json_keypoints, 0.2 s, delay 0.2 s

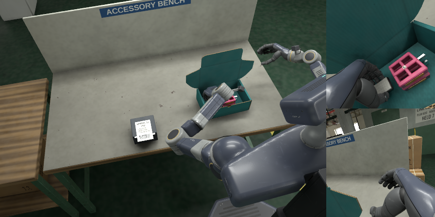R 674 -234 191, 24 76 -60, 97 -14 22, 60, tips 15 9 125, 21 84 125, 4 84 125, -13 85 122, -28 87 109. L 570 51 42, 0 0 -100, -100 0 0, 30, tips 16 -23 124, 21 -67 126, 4 -67 125, -12 -67 121, -28 -63 109. Base. Camera -253 455 1172, 60 -9 -79, -23 -97 -6
{"right": {"points": [644.6, -325.9, 263.1, 635.2, -229.0, 182.4, 712.2, -239.9, 199.8], "thumb": [14.7, 9.4, 124.5], "index": [21.2, 84.3, 125.1], "middle": [3.6, 83.9, 125.3], "ring": [-12.5, 85.1, 121.6], "little": [-27.8, 86.8, 109.1]}, "left": {"points": [570.2, 50.7, 161.7, 545.1, 50.8, 41.8, 594.7, 51.0, 41.7], "thumb": [15.6, -22.7, 124.1], "index": [21.5, -67.3, 125.9], "middle": [3.9, -67.3, 125.4], "ring": [-11.5, -66.8, 121.0], "little": [-27.8, -63.1, 109.2]}, "base": [0.0, 0.0, 0.000]}

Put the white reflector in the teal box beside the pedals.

{"right": {"points": [665.5, -319.9, 261.0, 659.8, -216.5, 188.5, 736.4, -233.1, 202.5], "index": [21.1, 84.4, 125.1], "middle": [3.7, 84.0, 125.2], "little": [-28.0, 86.6, 108.8]}, "left": {"points": [569.5, 51.5, 141.0, 551.3, 51.5, 21.0, 587.4, 51.6, 20.9], "thumb": [15.6, -27.7, 123.1], "index": [20.9, -64.9, 124.9], "middle": [3.9, -66.4, 124.9], "ring": [-11.9, -66.5, 121.1]}, "base": [0.0, 0.1, 0.000]}
